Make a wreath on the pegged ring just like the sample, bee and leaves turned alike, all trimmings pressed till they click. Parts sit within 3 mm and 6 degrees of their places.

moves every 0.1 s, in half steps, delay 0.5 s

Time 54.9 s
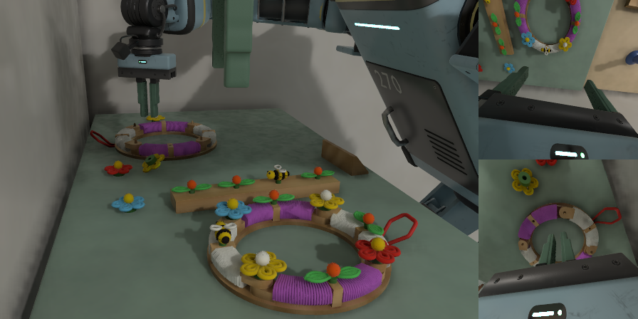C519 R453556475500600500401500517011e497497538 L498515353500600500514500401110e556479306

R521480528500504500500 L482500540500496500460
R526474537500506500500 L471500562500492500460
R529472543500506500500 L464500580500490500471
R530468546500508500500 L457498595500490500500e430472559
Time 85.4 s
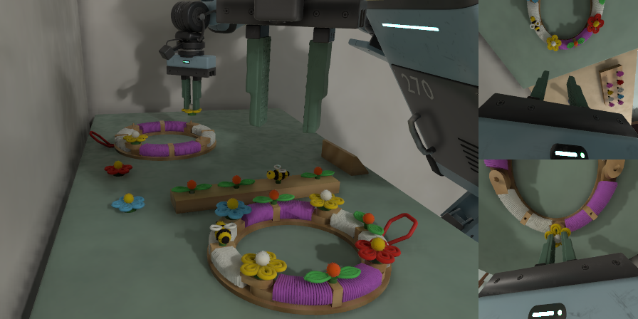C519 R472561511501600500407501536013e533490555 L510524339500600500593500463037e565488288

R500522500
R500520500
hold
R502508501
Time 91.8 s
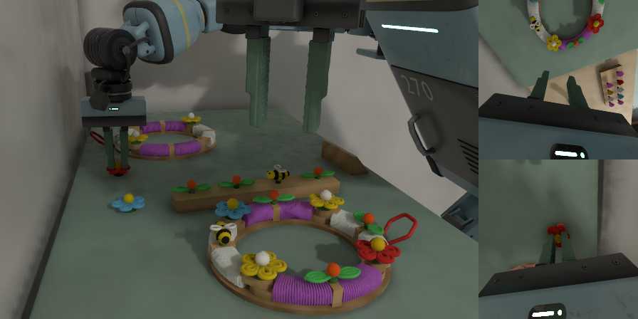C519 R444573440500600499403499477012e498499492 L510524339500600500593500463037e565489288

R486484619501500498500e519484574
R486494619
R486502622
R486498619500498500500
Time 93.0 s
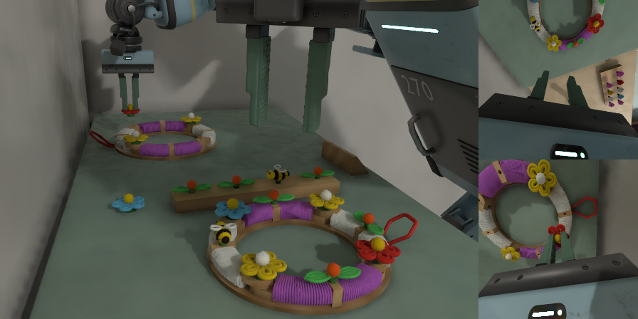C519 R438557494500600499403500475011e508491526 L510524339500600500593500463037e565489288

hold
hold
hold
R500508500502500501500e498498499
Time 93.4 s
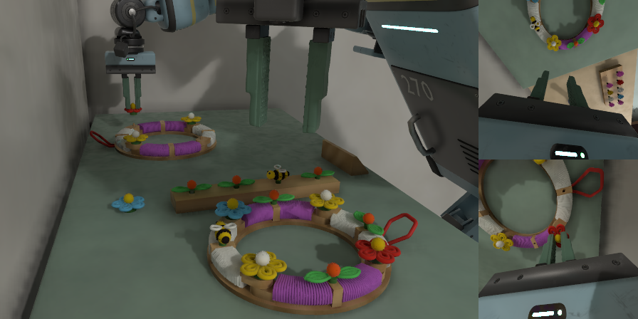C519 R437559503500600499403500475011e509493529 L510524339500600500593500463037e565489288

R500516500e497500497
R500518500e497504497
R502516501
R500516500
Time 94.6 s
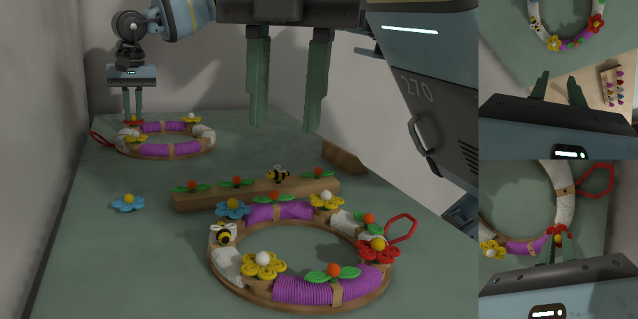C519 R437566503499600500403499475014e508495528 L510524339500600500593500463037e565489288

R500490500
R500494500
hold
hold
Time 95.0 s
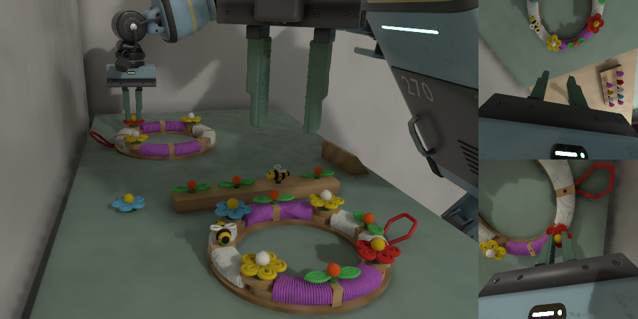C519 R437566503499600500403499475014e508495528 L510524339500600500593500463037e565489288

hold
R501502498
R501506498500500500515
R500506500
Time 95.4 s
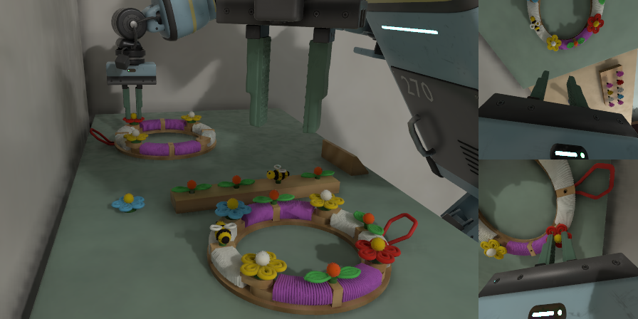C519 R437565503499600500403499475014e509495529 L510524339500600500593500463037e565489288

hold
R500502500
R500498500
R500480500
R502464494
R510470464500498500500
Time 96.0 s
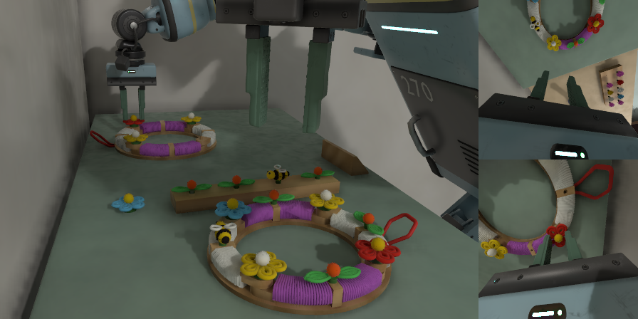C519 R437566503499600500403499475029e509495529 L510524339500600500593500463037e565489288

R516488428500494500500
R521498400501490498500e484486466
R523500392500490500500e482486456
R524500384498490499500
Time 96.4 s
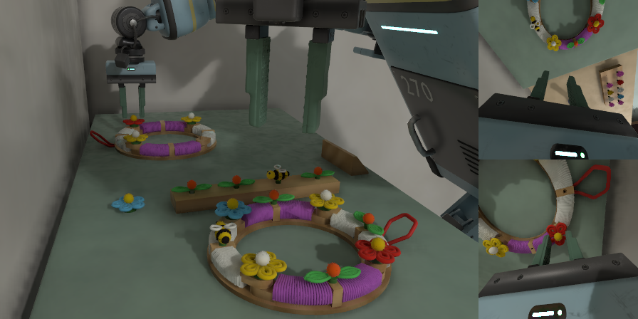C519 R437563503499600500403499475029e509494529 L510524339500600500593500463037e565489288

R527502387498490499500
R527498384500490500500
R527500384500490500500
R525500383500490500500
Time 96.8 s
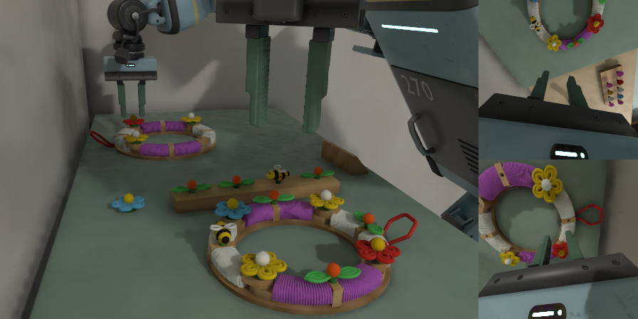C519 R441560486500600501405500470029e507491525 L510524339500600500593500463037e565489288

R526500386500490500500e486496426
R526500386498492499500e490494419
R526500386498492499500e492502413
R526502386500490500500
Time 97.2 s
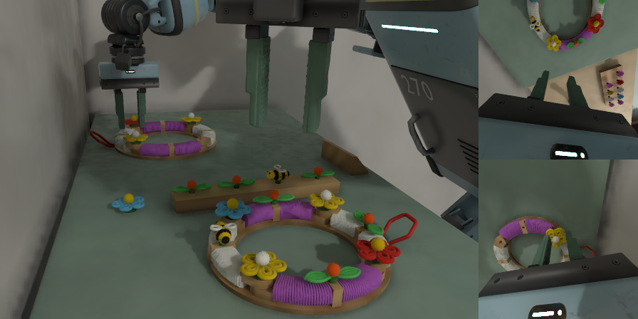C519 R446560461500600500407500463029e503490514 L510524339500600500593500463037e565489288

R527502387500490500500
R525502396499490502500
R522504406499492502500
R516510425500494500500
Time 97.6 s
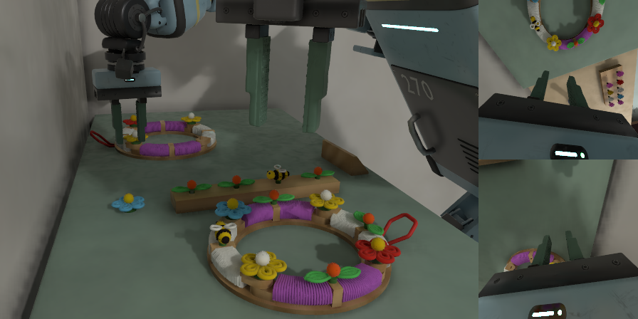C519 R451560436500600500410500457029e499489497 L510524339500600500593500463037e565488288

R511516447500494500500
R506518471
R502514491
R500510500
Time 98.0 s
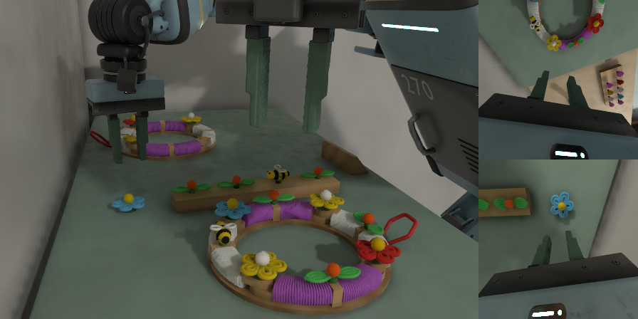C519 R457561412500600500413500450029e499492477 L510524339500600500593500463037e565488288

hold
R499502502
hold
hold
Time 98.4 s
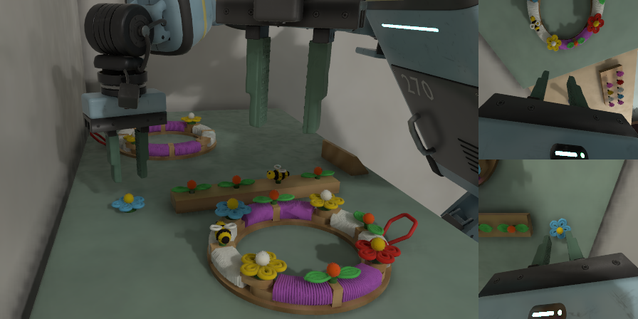C519 R459564402500600500415500447029e502496465 L510524339500600500593500463037e565488288

hold
R497518500
R494534500500498500500
R496538499
R497530500
R500520500
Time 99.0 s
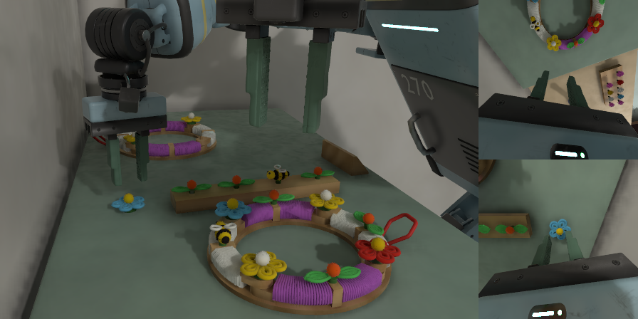C519 R459565403500600500415500447029e501496465 L510524339500600500593500463037e565488288

R498508499
hold
R500502500
R502500501500500500482
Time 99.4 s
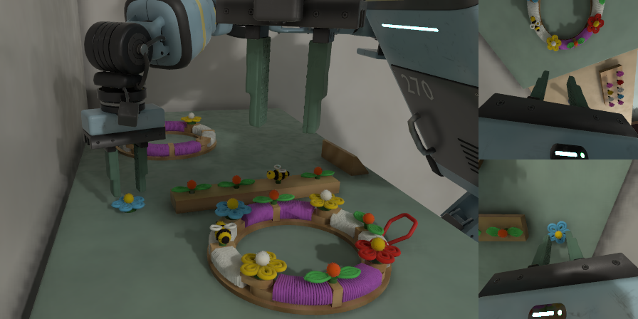C519 R458570403500600500416500446029e502500464 L510524339500600500593500463037e565488288

hold
hold
hold
hold
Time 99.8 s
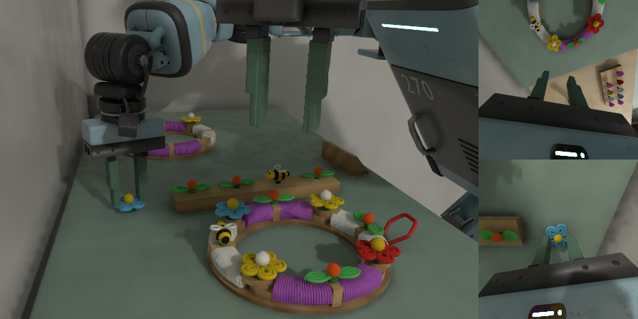C519 R458573402500600500415500447029e502501463 L510524339500600500593500463037e565488288

R498500499500500500497
hold
hold
hold
R502480501
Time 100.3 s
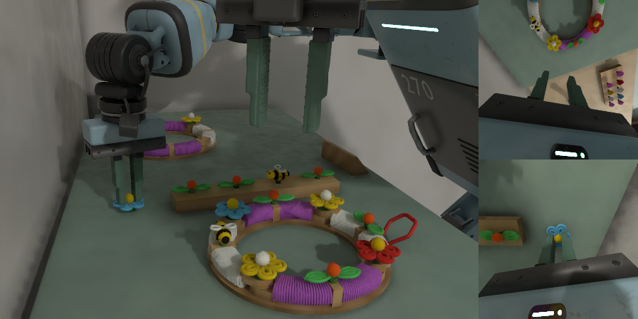C519 R458573403500600500416500447013e502501464 L510524339500600500593500463037e565488288

R502456507
R507438526500504500500
R514434551500506500500e487440568
R523446582500508500500
R529464605500512500500
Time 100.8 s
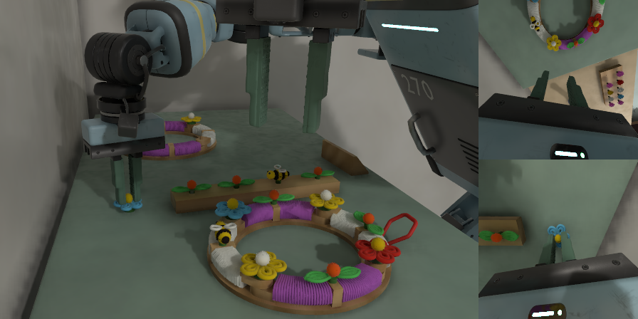C519 R458573402500600500415500447012e502501463 L510524339500600500593500463037e565488288

R533484616500514497500
R535496620500514497500
R535502623501514498500
R535500623500514500500e530482619
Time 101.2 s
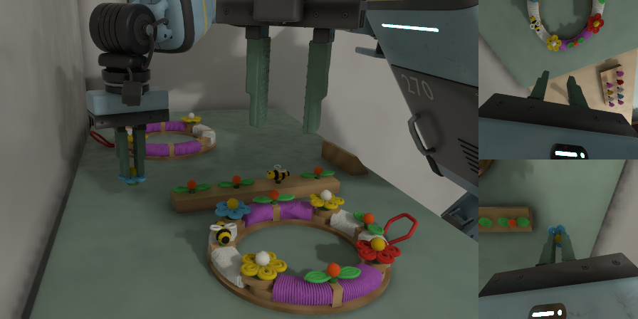C519 R459561408499600500414500448012e500492472 L510524339500600500593500463037e565488288

R535502623500514500500e538488616
R535502620501514498500e547494612
R531502612501514498500e548500598
R527502601501512498500e549504585
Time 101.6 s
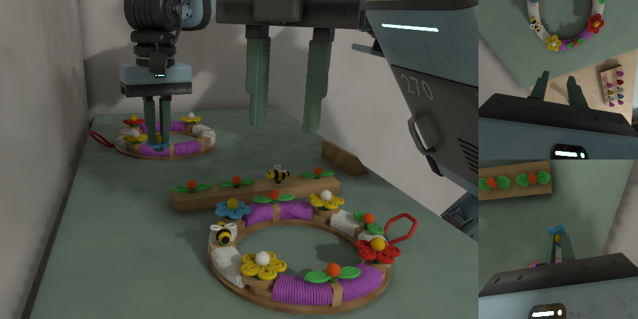C519 R466556432500600500410500457011e500485499 L510524339500600500593500463037e565488288

R523504582501510498500e543506567
R517510561500508500500
R509512533
R503512513
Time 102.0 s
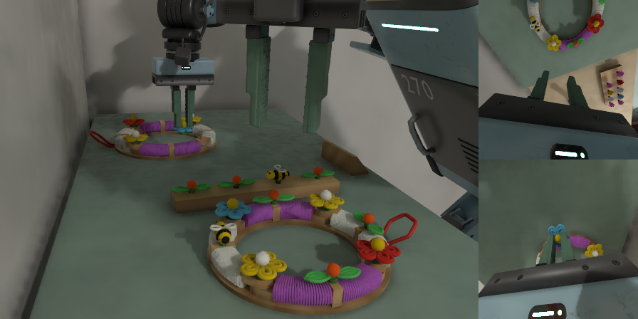C519 R474556458499600500406499466011e509482525 L510524339500600500593500463037e565489288

R502510501501500498500
R500506500
hold
hold
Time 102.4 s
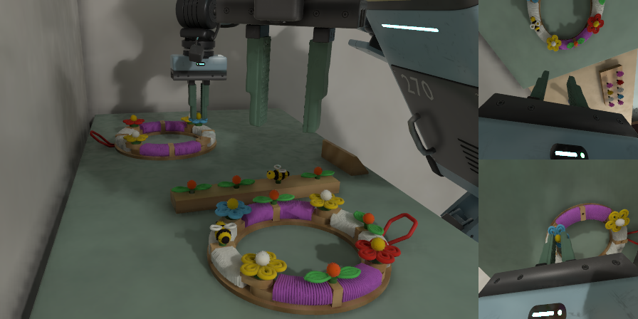C519 R480557476499600499403499474011e519483540 L510524339500600500593500463037e565488288

hold
R500510500
R502518501500502500500
R502520501
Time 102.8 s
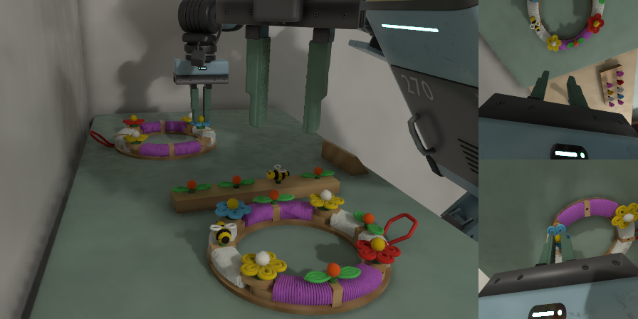C519 R480560478500600500403500474012e519485541 L510524339500600500593500463037e565488288

R502518501
R500518500
R500518500
R500518500500500500506
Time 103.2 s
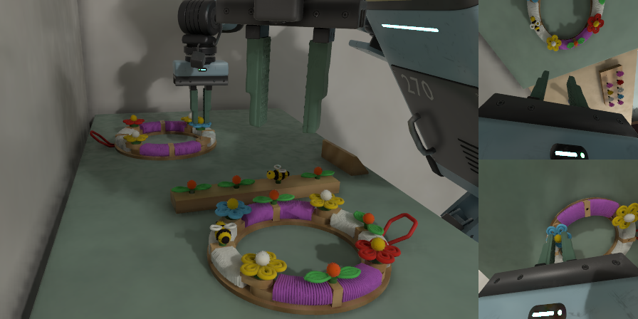C519 R480561478500600500403500475013e519485541 L510524339500600500593500463037e565488288

R500520500
R500520500
hold
R500506503
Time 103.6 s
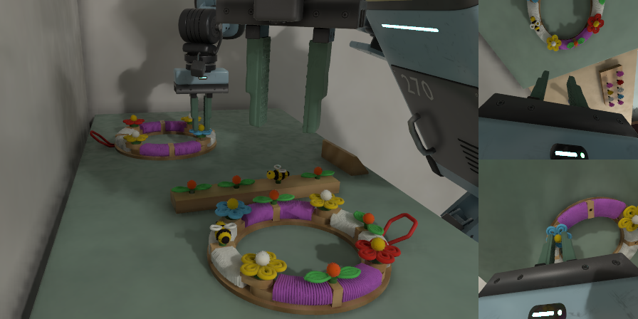C519 R480565478500600500403500475014e518487541 L510524339500600500593500463037e565488288

R500492503
R500490500
R500490500
R500494500
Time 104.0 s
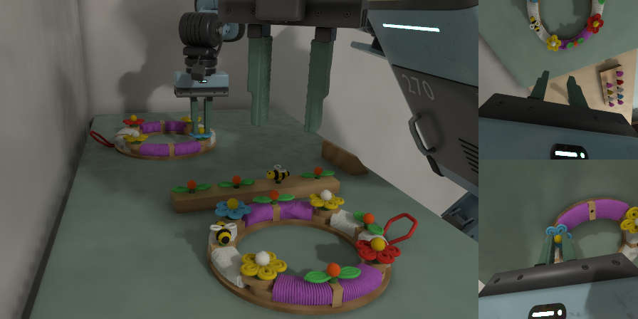C519 R480566478500600500403500475014e518488541 L510524339500600500593500463037e565488288

hold
hold
R500502500
R500506500500500500515
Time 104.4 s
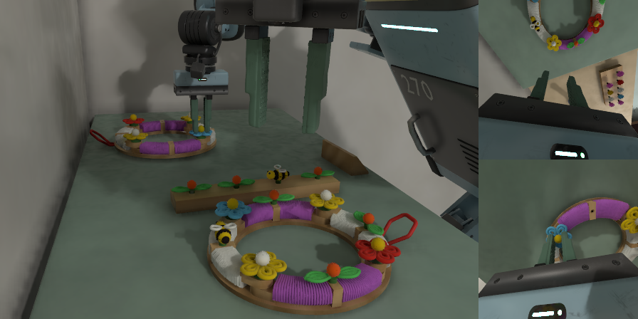C519 R480565478501600500403501475014e518488541 L510524339500600500593500463037e565488288

R500506500
hold
hold
R500496500e500492497
R500478500e504484501
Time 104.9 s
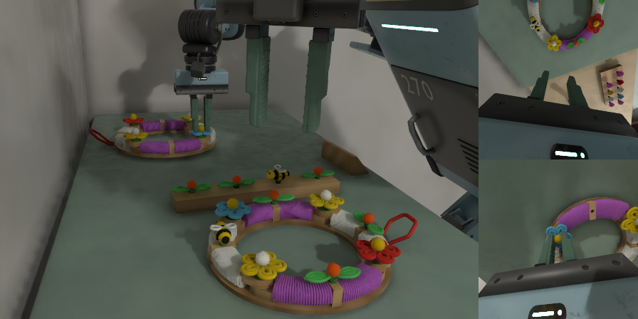C519 R480565478501600500403501475014e518487541 L510524339500600500593500463037e565488288

R501462493e503480497
R502466460e485480474
R504480420500498500500e464480444
R503492390500496500500
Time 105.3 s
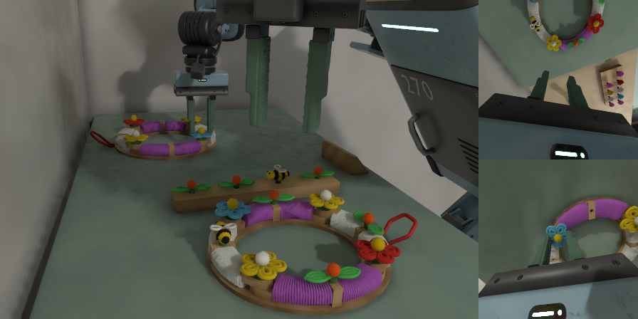C519 R480566478501600500403501475029e518488541 L510524339500600500593500463037e565488288

R504498378500496500500
R506500372500496500500
R507500373500496500500e459494387
R506500375499496502500e469494388
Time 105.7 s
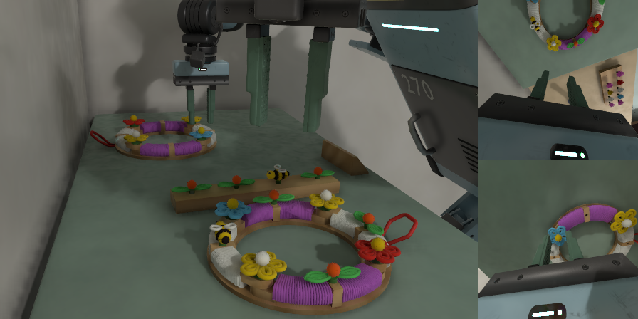C519 R481559472501600499403500475029e517484539 L510524339500600500593500463037e565488288

R505500376499496502500
R507500383
R505500395500496500500
R504500414
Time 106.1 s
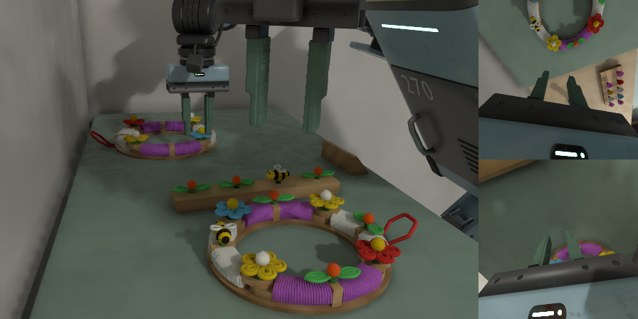C519 R481559446501600500404501472029e506482519 L510524339500600500593500463037e565488288

R503502437
R501504464
R500508487
R498508499
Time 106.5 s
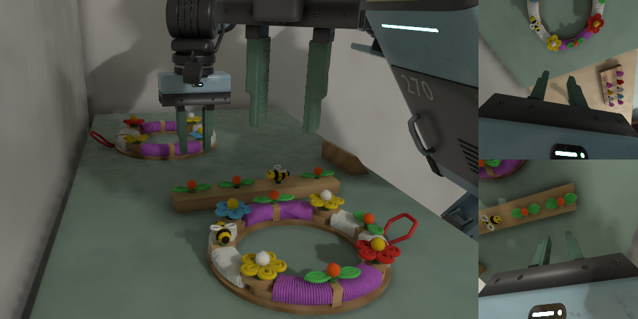C519 R482559420500600500405500470029e500483494 L510524339500600500593500463037e565488288

R499506502
hold
hold
hold
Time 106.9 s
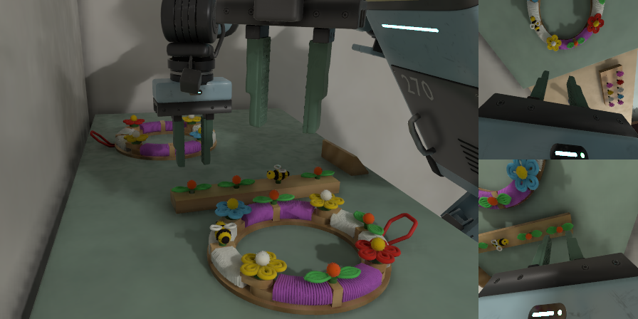C519 R483559408500600500405501469029e500485481 L510524339500600500593500463037e565488288

R498518499500498500500
R496536499
R497540500
R497532500e500508497
R500520500e500506497
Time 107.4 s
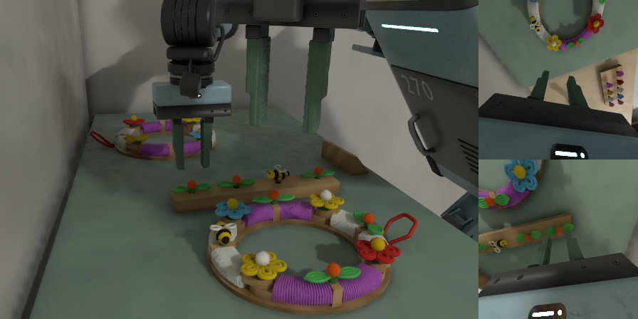C519 R482560408500600500405500469029e500486480 L510524339500600500593500463037e565488288

R500508500e500502500
hold
hold
R500500500498498499471
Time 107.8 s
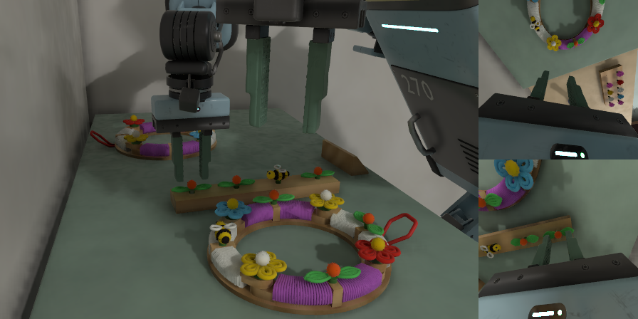C519 R482566408500600500405500468029e499489480 L510524339500600500593500463037e565488288

hold
R500500500500500500500
hold
hold
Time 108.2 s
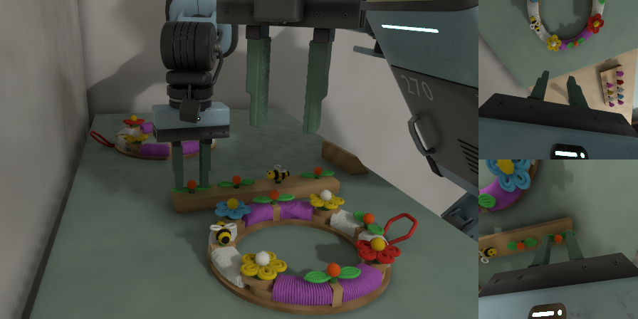C519 R482569408500600500405500468029e499490479 L510524339500600500593500463037e565489288

hold
R500480500
R497456503500498500500
R486438520500490500500
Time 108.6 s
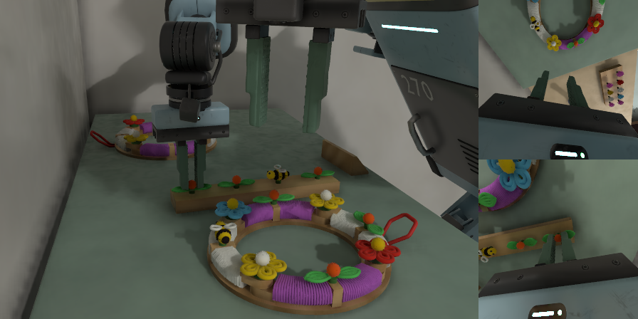C519 R482569408501600500406501467013e499490479 L510524339500600500593500463037e565489288

R475436542500478500500
R456452571500460500500
R440476593502446501500
R432492602500442500500
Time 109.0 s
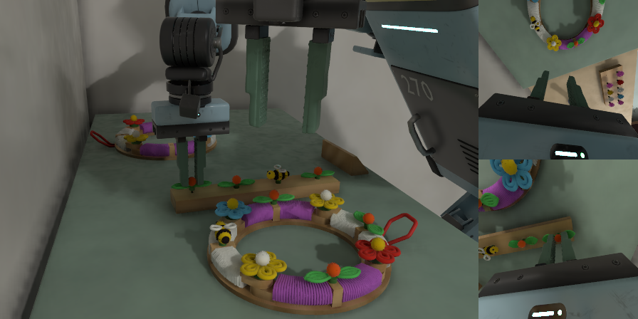C519 R482566408500600500406500467013e499489480 L510524339500600500593500463037e565489288

R434498604500440500500e505510572
R433500605502440501500e507508563
R433500605502440501500e509508557
R434502604502440501500
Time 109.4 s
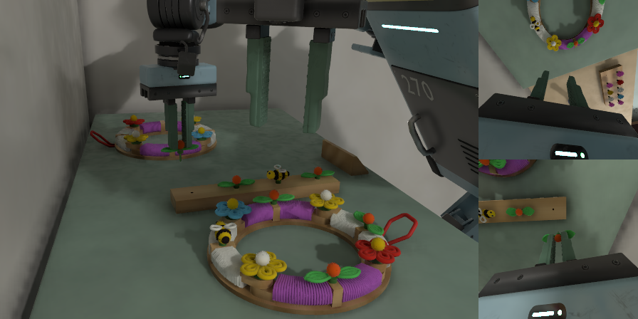C519 R475554420500600500415500447013e500484489 L510524339500600500593500463037e565489288

R434502604502438501500
R434500604502438501500
R434500604502440501500
R439504595502444501500
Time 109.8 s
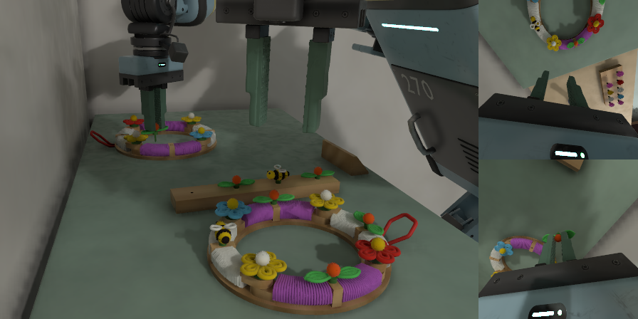C519 R460554442500600499446500416013e501486505 L510524339500600500593500463037e565488288

R445508584502450501500
R457516566502460501500
R471524546500472500500
R484524523500484500500
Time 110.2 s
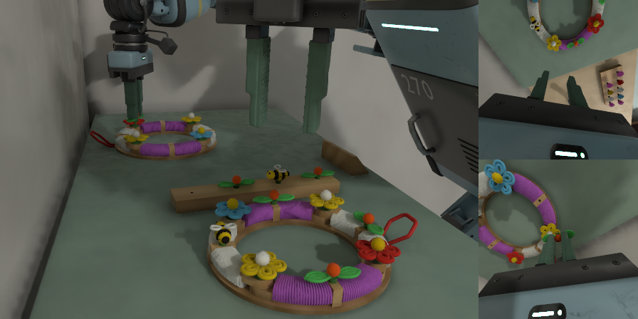C519 R446554465500600500489500401013e503490515 L510524339500600500593500463037e565488288

R495518506
R498508499
R500504500
hold
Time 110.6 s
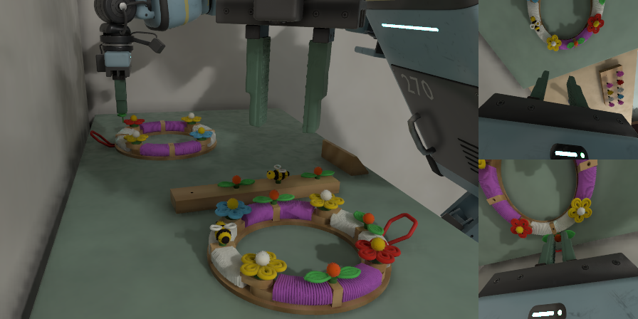C519 R436556482500600500522500403013e504494518 L510524339500600500593500463037e565488288

hold
hold
R503510500501500498500
R503518500
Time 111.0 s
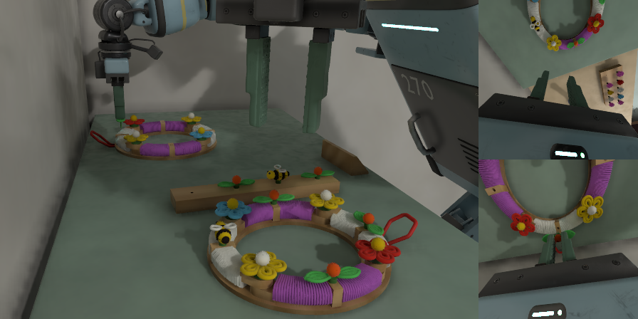C519 R434560484500600500527500404013e503496517 L510524339500600500593500463037e565488288

R502520501
R500516500
R500518500
R500522500
R500526500
